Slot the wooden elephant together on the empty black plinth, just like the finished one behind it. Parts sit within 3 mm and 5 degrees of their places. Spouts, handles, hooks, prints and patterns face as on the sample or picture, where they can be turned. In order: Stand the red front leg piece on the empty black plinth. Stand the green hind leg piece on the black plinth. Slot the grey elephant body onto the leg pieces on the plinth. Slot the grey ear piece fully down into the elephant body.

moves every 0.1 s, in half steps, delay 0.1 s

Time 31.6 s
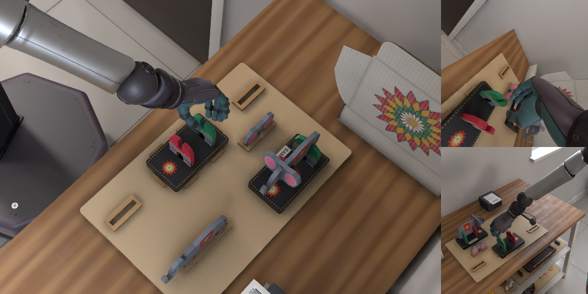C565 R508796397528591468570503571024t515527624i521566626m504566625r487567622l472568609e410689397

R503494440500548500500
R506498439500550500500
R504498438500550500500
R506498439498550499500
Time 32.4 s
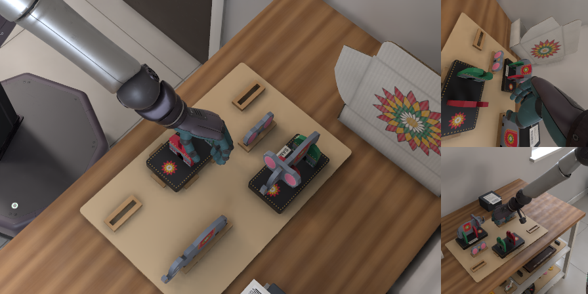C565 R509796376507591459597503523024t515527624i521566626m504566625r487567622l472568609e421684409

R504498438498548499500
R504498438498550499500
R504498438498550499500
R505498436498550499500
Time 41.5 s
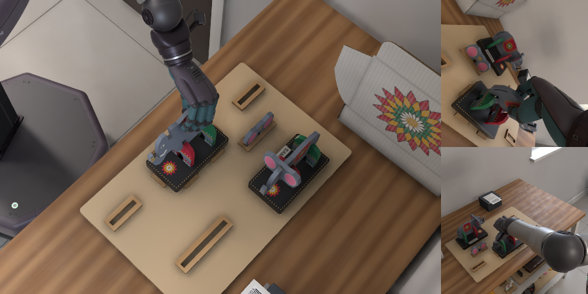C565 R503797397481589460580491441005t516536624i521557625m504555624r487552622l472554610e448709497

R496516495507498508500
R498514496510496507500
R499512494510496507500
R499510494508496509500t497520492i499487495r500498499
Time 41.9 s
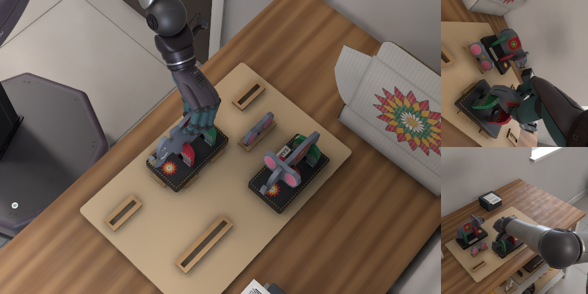C565 R503799397478590463581496442005t516536624i521557625m504555624r487552622l472554610e449708493

R498508496507496508500
hold
hold
hold
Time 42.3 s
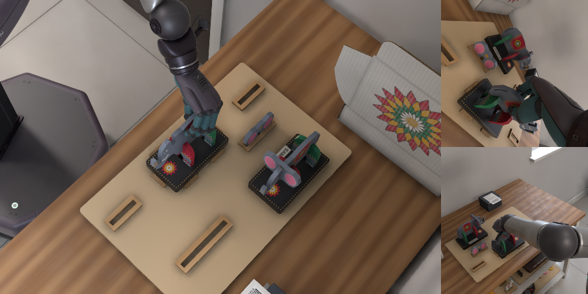C565 R503800397475590465582501443005t515536624i522557625m504555624r487552622l472554610e450707491

R498506496505498504500
R498512493507498508500
R498516493507498508500
R498516496507498508500
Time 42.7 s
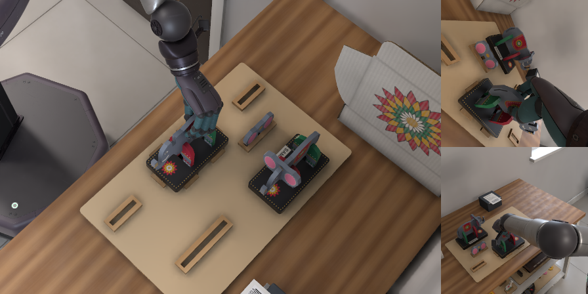C565 R503801396473591467583504444005t515536624i522557625m504555625r487553622l472554610e451706489

R498516499
R498516499
R497520498
R494520498
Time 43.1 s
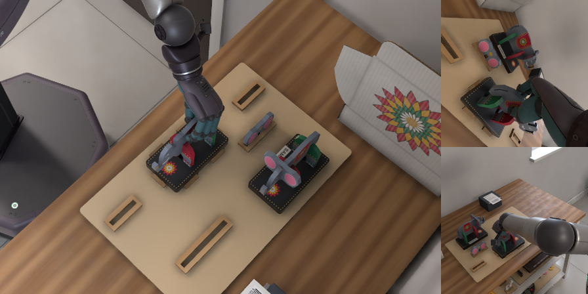C565 R503803396471591469583507445005t515536624i522557625m504555625r487553622l472554610e452707487

R494516498
hold
R495504496
R494500498
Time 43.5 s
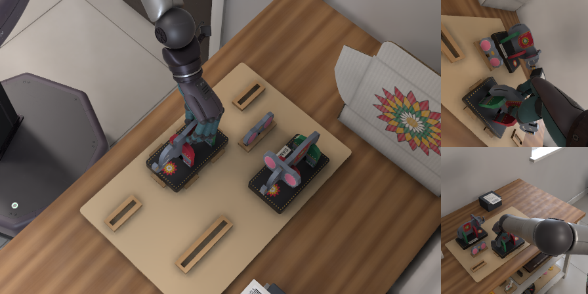C565 R503805396471591469583508445005t515536624i522557625m504555624r487552622l472554610e453707487

hold
R496500499
hold
hold
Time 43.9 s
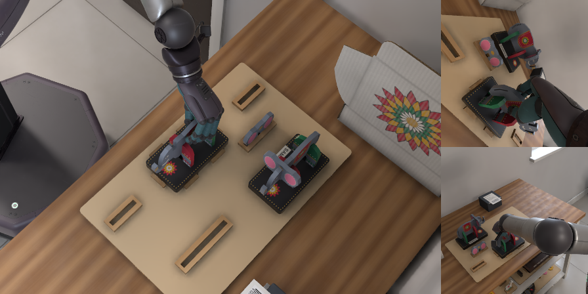C565 R503805396471591469583508445005t515536624i522557625m504555625r487553622l472554610e452707487

Rt499510496i499493497m500498499r500499500
Rt500499500i500499500m500499500r500499500
Rt500498500i500502500m500502500r500502500l500502500
Rt500496500i500504500m500504500r500505500l500505500
R497500498t500496500i500505500m500505500r500505500l500506500
Rt500497500l500504500
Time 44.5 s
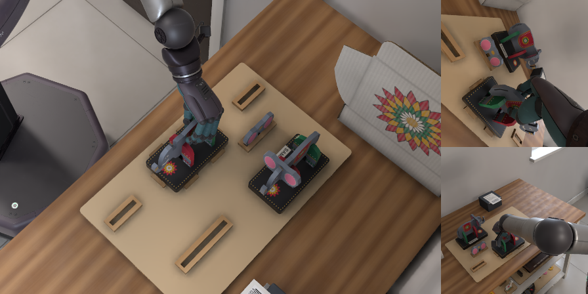C565 R503805396471591469583508445012t515533624i522560625m504558625r487556622l472557610e452707487

Ri500501500m500503500r500507500l500507500
Rl500506500
R498490499t500496500i500504500m500505500r501508500l500508500
R498478499
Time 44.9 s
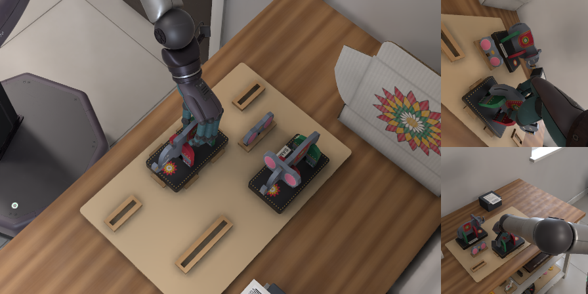C565 R503805396471591469583508445017t515531624i522562625m504562625r487563622l472565610e452707487

R498456499t500497500m500504501e486486512
R496432499i499501500e478478516
R504412501e474476521
R519398504500502497500
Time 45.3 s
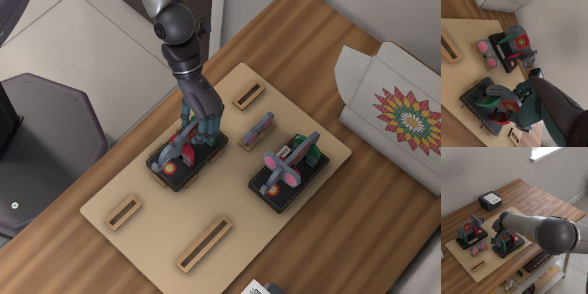C565 R503798396471591469583508445024t515527624i521566625m504566625r488567622l472569610e449704489

R548416513500504497500
R579454522501508496500
R604500528501510496500
R619530532499512494500
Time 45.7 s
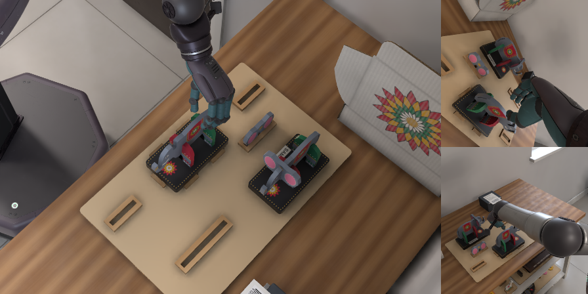C565 R512786398472591470582506443025t515527624i521566625m504566626r488567622l472569610e450708492

R620546533499512494500
R617554534499512494500e551616489
R603564530499510494500
R580576523
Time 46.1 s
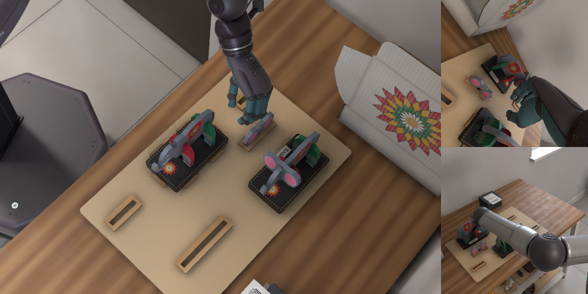C565 R532793404472592471578504437025t515527624i521566625m504566626r488567622l472569610e459726490

R551578516500504497500
R527566508500502497500
R510546503
R502524501
